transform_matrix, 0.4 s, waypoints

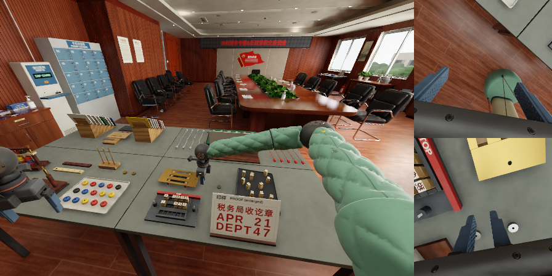R 761 -181 102, 0 0 -100, 87 -50 0, 24. L 594 432 293, 0 0 -100, 0 -100 0, 110. Camera 151 -23 741, 84 -25 -48, -28 -96 0
right matrix: 0.499 0.866 0.002 0.761 0.866 -0.499 0.004 -0.181 0.004 0.000 -1.000 0.102; gripper: 0.024
left matrix: 1.000 0.001 0.001 0.594 0.001 -1.000 -0.004 0.432 0.001 0.004 -1.000 0.293; gripper: 0.110

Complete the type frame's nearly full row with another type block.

right matrix: 0.552 0.834 -0.004 0.789 0.834 -0.552 -0.001 -0.331 -0.003 -0.002 -1.000 0.102
left matrix: 1.000 0.001 0.001 0.594 0.001 -1.000 -0.002 0.432 0.001 0.002 -1.000 0.293
